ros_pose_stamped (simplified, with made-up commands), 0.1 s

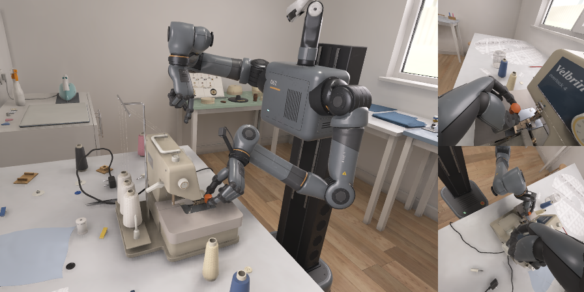R 520 -89 1068, 22 -52 -83, -16 82 -55, 0, tips 35 77 95, 30 110 121, 6 40 65, -13 38 60. L 510 171 864, 71 -16 -69, -7 -99 15, 7, tips 18 -31 123, 25 -62 125, 6 -45 64, -14 -43 56. Base. Camera 849 767 1312, -47 -79 -38, -87 49 6
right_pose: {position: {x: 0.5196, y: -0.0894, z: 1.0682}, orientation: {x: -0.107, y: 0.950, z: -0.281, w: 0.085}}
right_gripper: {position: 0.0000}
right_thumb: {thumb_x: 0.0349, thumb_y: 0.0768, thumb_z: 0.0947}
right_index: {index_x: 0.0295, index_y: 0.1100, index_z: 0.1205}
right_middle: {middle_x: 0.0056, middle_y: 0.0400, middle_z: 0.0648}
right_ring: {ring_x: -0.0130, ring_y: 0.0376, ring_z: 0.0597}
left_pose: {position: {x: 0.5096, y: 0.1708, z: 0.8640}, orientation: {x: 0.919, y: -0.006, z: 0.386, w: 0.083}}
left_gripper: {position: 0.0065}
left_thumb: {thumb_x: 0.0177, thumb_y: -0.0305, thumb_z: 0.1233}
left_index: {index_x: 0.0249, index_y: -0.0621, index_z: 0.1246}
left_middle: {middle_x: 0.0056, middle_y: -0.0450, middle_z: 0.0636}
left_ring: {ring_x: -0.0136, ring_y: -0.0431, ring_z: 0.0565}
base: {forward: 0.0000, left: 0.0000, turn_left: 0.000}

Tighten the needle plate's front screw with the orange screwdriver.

right_pose: {position: {x: 0.5204, y: -0.0891, z: 1.0677}, orientation: {x: -0.107, y: 0.950, z: -0.281, w: 0.084}}
right_thumb: {thumb_x: 0.0349, thumb_y: 0.0767, thumb_z: 0.0943}
right_index: {index_x: 0.0294, index_y: 0.1096, index_z: 0.1206}
right_middle: {middle_x: 0.0056, middle_y: 0.0400, middle_z: 0.0647}
right_ring: {ring_x: -0.0128, ring_y: 0.0377, ring_z: 0.0596}
left_pose: {position: {x: 0.5103, y: 0.1719, z: 0.8609}, orientation: {x: 0.915, y: -0.080, z: 0.377, w: 0.119}}
left_gripper: {position: 0.0000}
left_thumb: {thumb_x: 0.0193, thumb_y: -0.0430, thumb_z: 0.1200}
left_index: {index_x: 0.0239, index_y: -0.0517, index_z: 0.1215}
left_ring: {ring_x: -0.0135, ring_y: -0.0432, ring_z: 0.0565}
